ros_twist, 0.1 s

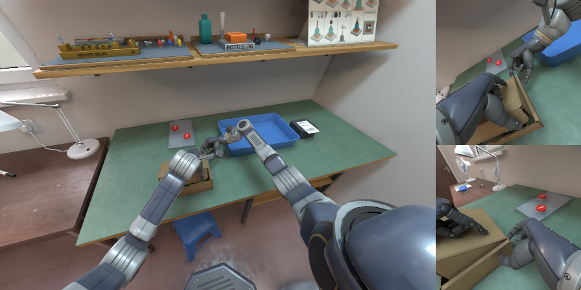R 593 -102 72, -42 58 -70, 81 59 0, 25, tips 15 18 125, 15 73 125, 7 43 74, -10 40 66, -22 39 60. L 510 -58 111, 8 -18 -98, -100 0 -8, 63, tips 14 6 124, 15 -102 125, 6 -44 74, -10 -40 66, -22 -39 60. Base. Head -16 44. Camera 112 -24 622, 69 -20 -70, -28 -96 0

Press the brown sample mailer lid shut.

right_twist: {linear: {x: 0.034, y: -0.026, z: 0.027}, angular: {x: 0.00, y: 0.00, z: 0.00}}
right_gripper: {position: 0.023}
right_thumb: {thumb_x: 0.000, thumb_y: 0.000, thumb_z: 0.000}
right_index: {index_x: 0.000, index_y: 0.000, index_z: 0.000}
right_middle: {middle_x: 0.000, middle_y: 0.000, middle_z: 0.000}
right_ring: {ring_x: 0.000, ring_y: 0.000, ring_z: 0.000}
right_little: {little_x: 0.000, little_y: 0.000, little_z: 0.000}
left_twist: {linear: {x: -0.028, y: -0.005, z: -0.015}, angular: {x: 0.02, y: 0.45, z: 0.01}}
left_gripper: {position: 0.072}
left_thumb: {thumb_x: -0.002, thumb_y: 0.022, thumb_z: -0.006}
left_index: {index_x: 0.000, index_y: 0.000, index_z: 0.000}
left_middle: {middle_x: 0.000, middle_y: 0.000, middle_z: 0.000}
left_ring: {ring_x: 0.000, ring_y: 0.000, ring_z: 0.000}
left_little: {little_x: 0.000, little_y: 0.000, little_z: 0.000}
cmd_vel: {linear: {x: 0.000, y: 0.000}, angular: {z: 0.00}}
head: {pan: 0.00, tilt: 0.00}
